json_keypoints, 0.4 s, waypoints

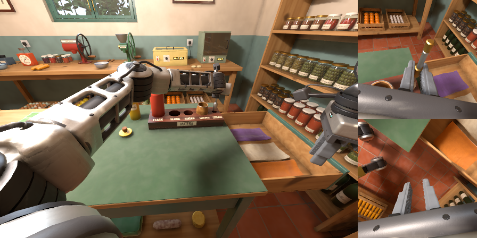R 481 -97 981, 0 -2 -100, 100 -2 0, 22. L 752 261 965, 83 22 -51, 25 -97 0, 12. Base. Head 35 34. Camera 112 51 1235, 67 48 -57, 58 -81 0
{"right": {"points": [481.3, -94.8, 1101.1, 460.1, -97.0, 981.1, 501.9, -97.7, 981.0]}, "left": {"points": [652.3, 234.5, 1025.9, 756.3, 245.2, 964.9, 748.3, 275.9, 964.9]}, "base": [0.0, 0.0, 0.000], "head": [0.619, 0.601]}

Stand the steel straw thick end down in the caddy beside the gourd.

{"right": {"points": [481.3, -94.7, 1101.1, 460.0, -97.0, 981.2, 501.9, -97.7, 981.1]}, "left": {"points": [651.2, 234.3, 1015.4, 754.7, 246.8, 954.3, 747.6, 273.9, 954.3]}}
